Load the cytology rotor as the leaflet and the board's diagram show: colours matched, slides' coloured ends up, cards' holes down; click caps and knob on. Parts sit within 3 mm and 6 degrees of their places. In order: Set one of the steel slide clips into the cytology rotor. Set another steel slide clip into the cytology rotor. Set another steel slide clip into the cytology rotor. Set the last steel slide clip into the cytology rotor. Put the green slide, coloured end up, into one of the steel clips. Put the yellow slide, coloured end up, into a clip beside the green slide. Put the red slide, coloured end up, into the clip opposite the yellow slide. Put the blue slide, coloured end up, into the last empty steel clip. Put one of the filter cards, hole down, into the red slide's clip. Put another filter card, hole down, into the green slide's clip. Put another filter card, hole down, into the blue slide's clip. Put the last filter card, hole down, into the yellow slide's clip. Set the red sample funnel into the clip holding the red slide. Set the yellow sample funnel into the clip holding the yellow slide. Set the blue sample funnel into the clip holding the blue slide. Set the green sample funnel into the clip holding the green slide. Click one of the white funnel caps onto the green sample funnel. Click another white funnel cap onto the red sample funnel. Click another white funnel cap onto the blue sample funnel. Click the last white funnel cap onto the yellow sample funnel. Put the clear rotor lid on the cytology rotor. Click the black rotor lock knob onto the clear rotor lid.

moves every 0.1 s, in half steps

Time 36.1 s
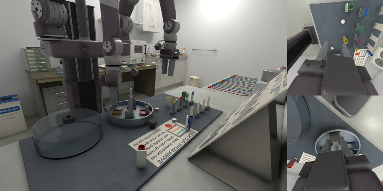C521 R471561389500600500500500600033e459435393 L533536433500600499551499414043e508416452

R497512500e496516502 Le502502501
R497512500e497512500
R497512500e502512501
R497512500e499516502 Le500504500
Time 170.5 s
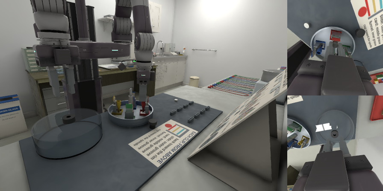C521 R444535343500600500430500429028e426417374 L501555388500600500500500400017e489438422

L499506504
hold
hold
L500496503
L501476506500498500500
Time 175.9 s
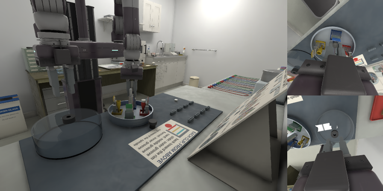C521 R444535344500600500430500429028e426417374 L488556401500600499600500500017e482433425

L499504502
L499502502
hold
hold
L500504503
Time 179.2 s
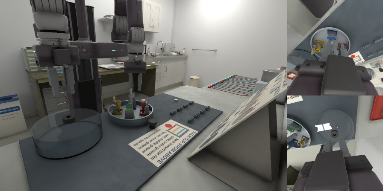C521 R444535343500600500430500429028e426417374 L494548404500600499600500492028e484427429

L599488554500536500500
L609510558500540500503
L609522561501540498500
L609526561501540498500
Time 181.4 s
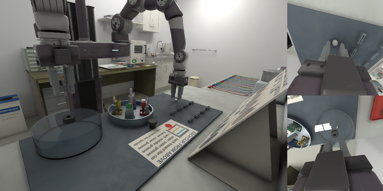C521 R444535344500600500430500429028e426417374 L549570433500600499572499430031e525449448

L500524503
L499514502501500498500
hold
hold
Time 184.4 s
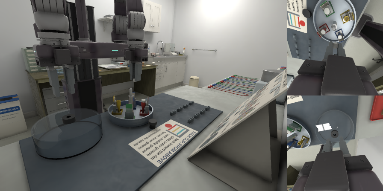C521 R444535344500600500430500429028e426417374 L490535398501600499427501568017e480419434

L433492460499602502500
L435528464499598502500
L443564469499586502500
L465584480499556502500
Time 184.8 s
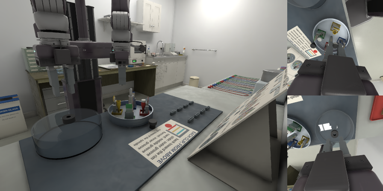C521 R444535344500600500430500429028e426417374 L477540390500600500488500599017e473425427

L484582491499526502500
L494552501
hold
hold
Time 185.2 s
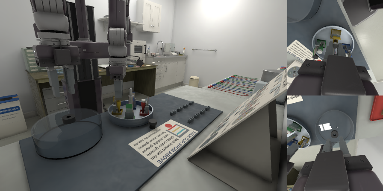C521 R444535343500600500430500429028e426417374 L475552388500600499500501600017e472433421

hold
hold
hold
L502510501
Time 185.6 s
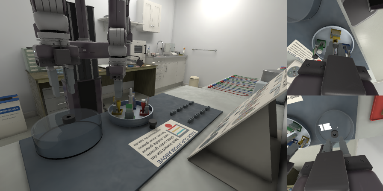C521 R444535343500600500430500429028e426417374 L475552388500600499500501600017e472433421

L504518501
L503516502
L500510503
L498508503
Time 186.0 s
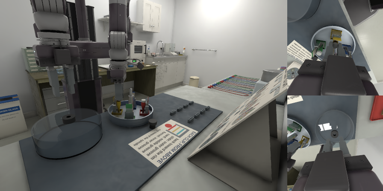C521 R444535343500600500430500429028e426417374 L476555388500600499500501600017e473436420

L499506502
L500504503
L500504503
hold
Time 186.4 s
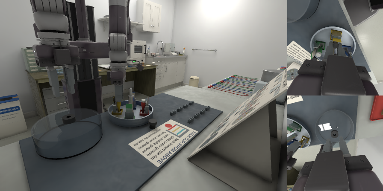C521 R444535343500600500430500429028e426417374 L475556388500600499500501600017e473437419

hold
hold
hold
hold
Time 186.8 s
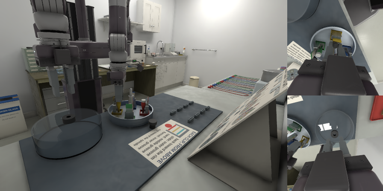C521 R444535343500600500430500429028e426417374 L475557388500600499500501600017e473437419

L500498503
hold
hold
L499504504
L499510504
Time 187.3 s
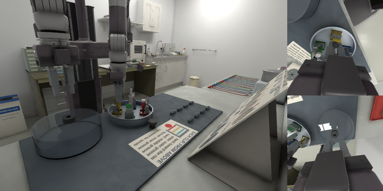C521 R444535344500600500430500429028e426417374 L475557388500600499500501600017e473437419

L501516506
L502522504
L501522506
L501518506
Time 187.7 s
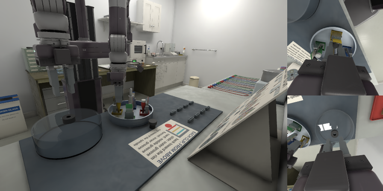C521 R444535344500600500430500429028e426417373 L475557388500600499500501600017e473438419

L501506506
L501496506
L501490506
L499486504
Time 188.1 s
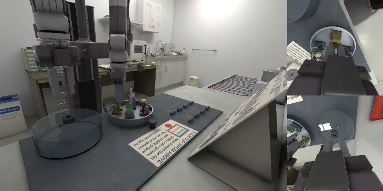C521 R444535343500600500430500429028e426417374 L476556388500600499500501600017e473437419

hold
hold
hold
hold
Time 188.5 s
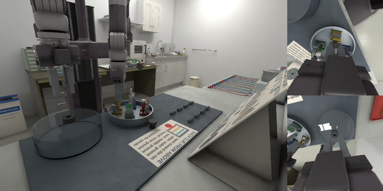C521 R444535343500600500430500429028e426417374 L475555388500600499500501600017e473436420

L500504503
L500508503500500500511
L500506503
hold
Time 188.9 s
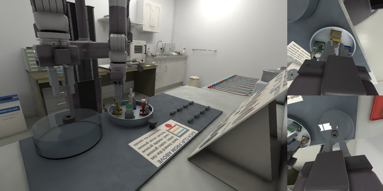C521 R444535343500600500430500429028e426417374 L475557388500600499500501600028e473437419

hold
R499504504498500499526 L499496502
R494528508 L500476503
R488554513500500500500 L502450504
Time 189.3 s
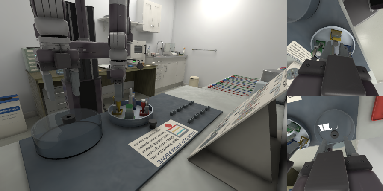C521 R443539344500600499430500429054e426419373 L476553388500600499500501600028e473436420

R487568515 L513426512500492500500
R490566515 L528414523500482500500
R495540511 L550420540500468500500
R498512506 L573438557500454500500
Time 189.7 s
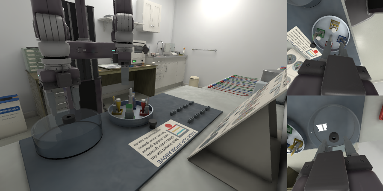C521 R442551346500600500430500429054e429428367 L483537394500600498483502599028e475422429

L586464569502446501500
L593482573502442501500
L594494575503440500500
L594498575503440500500
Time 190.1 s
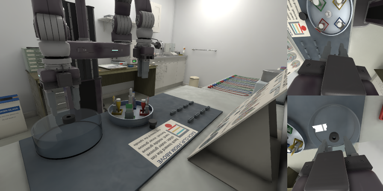C521 R442551346500600499430500429054e429428367 L503534409499600498444501583028e486417439

L594498575501440498500
L596500576501440498500
L594500575502440497500
L593502573504440498500
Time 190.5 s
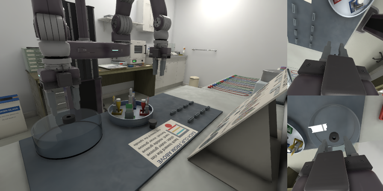C521 R442550346500600499430500429054e429428367 L523534424500600498414501552028e498416448

L580506564503448500500
L564508551501460498500
L537506531501476498500
hold
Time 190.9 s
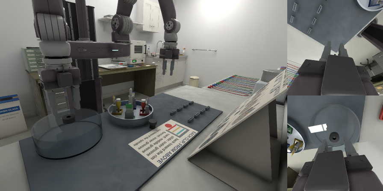C521 R442550346500600499430500429054e429428367 L534535432499600499404500529028e506418454

hold
hold
hold
hold
hold
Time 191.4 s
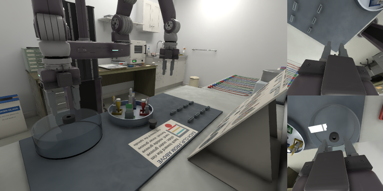C521 R442550346500600499430500429054e429428367 L534535432500600499404500529028e506418454

hold
R501516506
R504534508
R503540507
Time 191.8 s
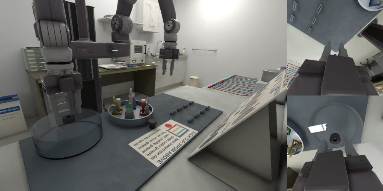C521 R442555347500600500430500429054e430431366 L534535432500600499404500529028e506418454

R500534503
R499520502
hold
hold
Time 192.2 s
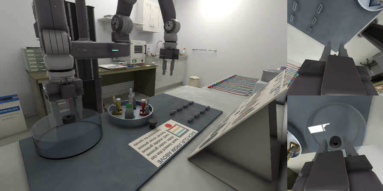C521 R442559347500600499430500429054e432435364 L534535432500600499404500529028e506418454

hold
R499500502500500500474
hold
hold
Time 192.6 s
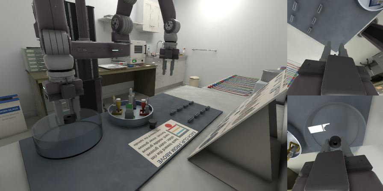C521 R442559347500600499430500429037e432435364 L534535432500600499404500529028e506418454

hold
R499494502
R499474502
R500448503
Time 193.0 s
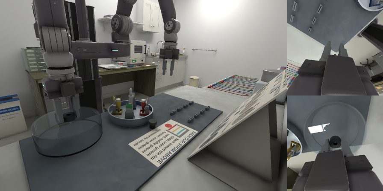C521 R442556347500600499430500429038e431433365 L534535432500600499404500529028e506418454

R507422507 L499498502
R514404515
R527398527
R544400539
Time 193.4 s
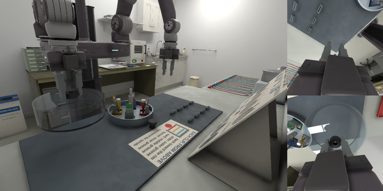C521 R447537351500600499429500429038e428419375 L534535432500600499404500529028e506418454

R559416552
R572432564
R579450571
R584460575
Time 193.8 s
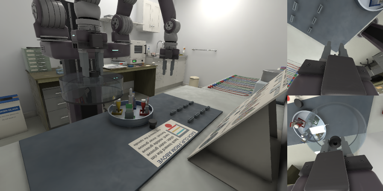C521 R462524365500600499429499429038e430410389 L534535432500600499404500529028e506418454

R586464576
R586468576501500498500
R585484578
R583506576
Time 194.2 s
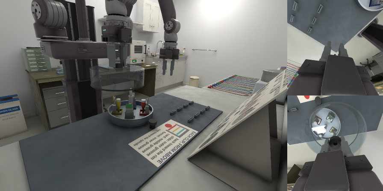C521 R480520381500600499429499429038e437409398 L534535432500600499404500529028e506418454

R568546563
R549578545
R527586524
R510574510
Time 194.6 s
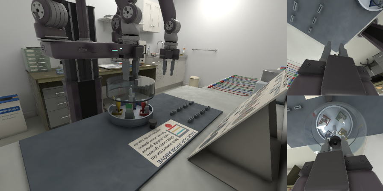C521 R489535389500600500429500429038e450419400 L534536432500600499404500529028e506418454

R500544503
hold
hold
R499498502
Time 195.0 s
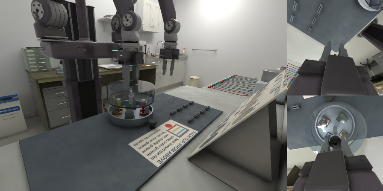C521 R489539389500600500429500429038e453422400 L534535432500600499404500529028e506418454

R499500502
R499506502
R497512500
R497512500
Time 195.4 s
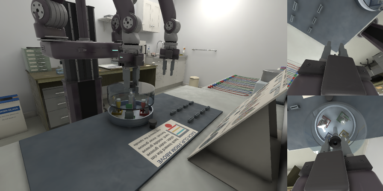C521 R489541389500600500429500429038e454424400 L534536432500600499404500529028e506418454

R497510500
R497510500
R497508500
hold
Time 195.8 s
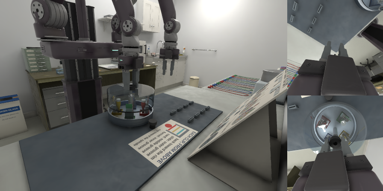C521 R489543389500600500429500429038e455425399 L534535432500600499404500529028e506418454

hold
hold
R499510502
R499522502
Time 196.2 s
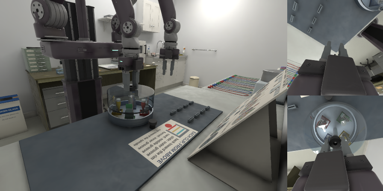C521 R489545389500600500429500429038e455426399 L534535432500600499404500529028e506418454

R499526502
R499520502
R499514502
R499508502
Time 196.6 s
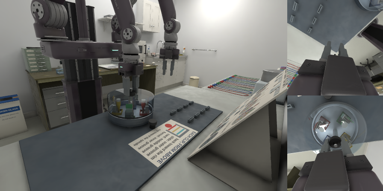C521 R489550389500600500429500429038e458430398 L534535432500600499404500529028e506418454

R499502502
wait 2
R499500502500500500510
R499500502500500500509
hold
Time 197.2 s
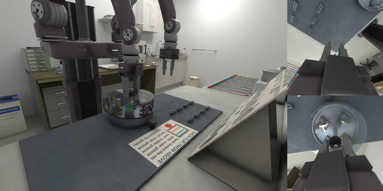C521 R489550389500600500429500429047e458431398 L534535432500600499404500529028e506418454

hold
R496486499
R497466498
R509450487
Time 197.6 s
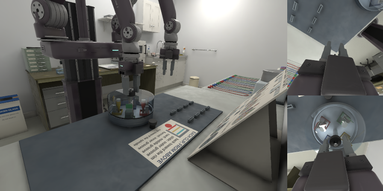C521 R489547389501600500429500429047e457428399 L534536432500600499404500529028e506418454

R528444468
R550454447
R567474430
R569504424500500500504
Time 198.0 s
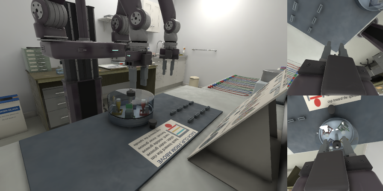C521 R499538379500600500430500429047e457427394 L534535432500600499404500529028e506418454

R566534429
R552562444
R535586461
R518594478
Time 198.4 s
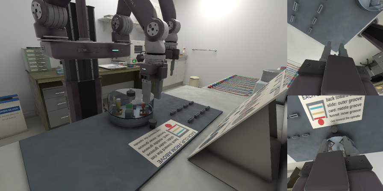C521 R511550367499600501429500429051e465444387 L534536432500600499404500529028e506418454

R507586490
R501560498
R499528502
R496506502500500497500
